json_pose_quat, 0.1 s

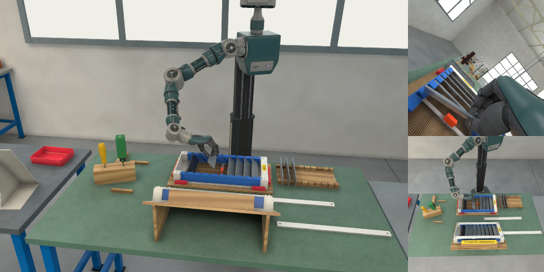R 446 -358 109, 33 45 -83, 19 83 53, 0, tips 15 29 126, 21 41 116, 5 42 114, -13 68 121, -28 70 109. Base. Camera 1876 -787 926, -87 23 -43, 26 97 0
{"arm": {"position": [0.446, -0.358, 0.109], "rotation": [0.136, 0.138, 0.947, 0.258], "gripper": 0.000, "thumb": [0.015, 0.029, 0.126], "index": [0.021, 0.041, 0.116], "middle": [0.005, 0.042, 0.114], "ring": [-0.013, 0.068, 0.121], "little": [-0.028, 0.070, 0.109]}, "base": [0.000, 0.000, 0.000]}

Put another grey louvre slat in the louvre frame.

{"arm": {"position": [0.447, -0.356, 0.107], "rotation": [0.125, 0.143, 0.947, 0.260], "thumb": [0.016, 0.051, 0.120], "index": [0.019, 0.035, 0.112], "middle": [0.005, 0.039, 0.111], "ring": [-0.013, 0.068, 0.122]}}
